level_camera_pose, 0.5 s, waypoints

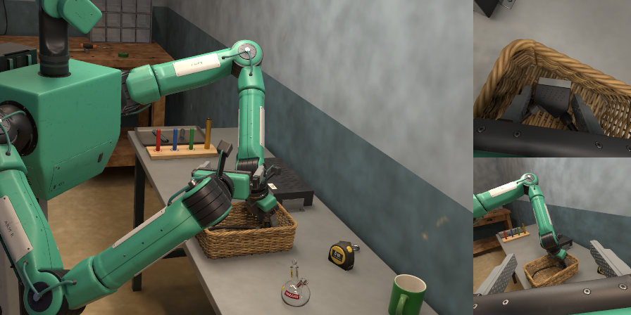R 38 500 1172, 24 7 97, 97 -9 -23, 110. L 174 845 1581, 36 90 24, 57 -1 -82, 60. Camera 1689, 3 37 93, 100 -9 0
R510625543524507597597491477110 L543711645536590524557499418060

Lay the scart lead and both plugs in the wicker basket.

L542707644536590524557499418060
